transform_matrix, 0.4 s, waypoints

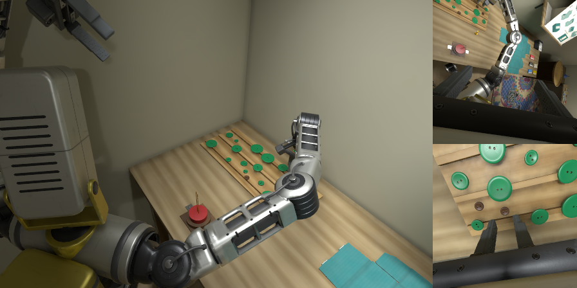R 528 -451 72, 0 0 -100, 61 79 0, 30. L 226 -44 581, 1 -71 -70, -54 -60 59, 110. Base. Camera -181 -378 754, 73 22 -64, 29 -96 0
right matrix: -0.791 0.611 -0.003 0.528 0.611 0.791 0.002 -0.451 0.004 0.000 -1.000 0.072; gripper: 0.030
left matrix: 0.843 -0.538 0.011 0.226 -0.372 -0.598 -0.710 -0.044 0.389 0.594 -0.704 0.581; gripper: 0.110
base: 0.000 0.000 0.000

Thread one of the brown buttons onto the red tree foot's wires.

right matrix: -0.791 0.612 -0.001 0.528 0.612 0.791 0.002 -0.451 0.002 0.001 -1.000 0.021
